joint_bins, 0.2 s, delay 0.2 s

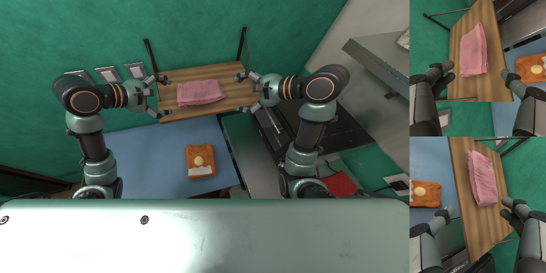R joints 21 12 135 50 -104 19, 490 -121 536, 51 60 -61, 74 4 67, 79, tips 0 -48 145, 12 47 147, -12 47 147. L joints 16 16 141 50 -100 27, 475 130 537, 57 -57 -58, -74 -6 -67, 79, tips 0 48 145, 12 -47 146, -12 -47 147. Torso joints 941. Base. Head 0 60. Camera 119 0 886, 50 0 -87, 0 -100 0

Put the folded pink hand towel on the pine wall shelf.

128 128 128 128 128 128 161 128 128 128 128 128 128 128 128 128 128 128 128 128 128 128 160 128 128 128 128 128 128 128 128 128 128 128 128 128 128 128
